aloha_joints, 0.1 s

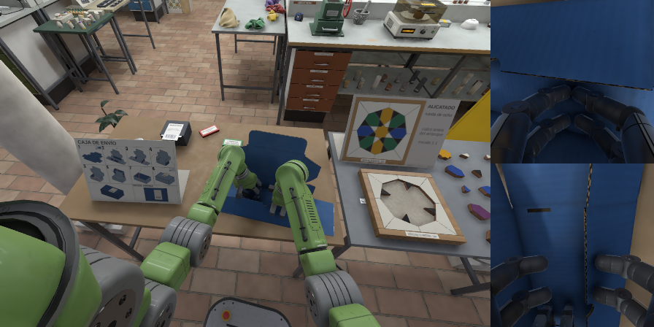R joints -22 -2 41 62 36 -112 -119, 519 -21 46, 15 6 -99, -99 5 -15, 44, tips 18 -30 131, 18 30 129, -18 28 130, -18 -30 131. L joints -4 2 47 40 50 -102 -57, 555 86 19, 7 -31 -95, 3 95 -31, 0, tips 18 7 145, 18 -9 147, -18 -9 147, -18 10 147. Torso joints 761. Base. Camera 102 16 801, 60 14 -78, 22 -97 0
[-0.069, 0.030, 0.829, 0.698, 0.866, -1.773, -0.994, 0.00, 0.018, 0.007, 0.145, 0.018, -0.009, 0.147, -0.018, -0.009, 0.147, -0.018, 0.010, 0.147, -0.383, -0.041, 0.721, 1.083, 0.635, -1.947, -2.082, 0.35, 0.018, -0.030, 0.131, 0.018, 0.030, 0.129, -0.018, 0.028, 0.130, -0.018, -0.030, 0.131, 0.761, 0.000, 0.000, 0.000]

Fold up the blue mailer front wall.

[-0.068, 0.036, 0.799, 0.691, 0.849, -1.744, -1.018, 0.21, 0.017, 0.034, 0.152, 0.018, -0.009, 0.147, -0.018, -0.009, 0.147, -0.018, 0.013, 0.149, -0.371, 0.008, 0.681, 1.032, 0.632, -1.914, -2.109, 0.33, 0.018, -0.030, 0.131, 0.018, 0.027, 0.129, -0.018, 0.026, 0.130, -0.018, -0.030, 0.131, 0.760, 0.000, 0.000, 0.000]
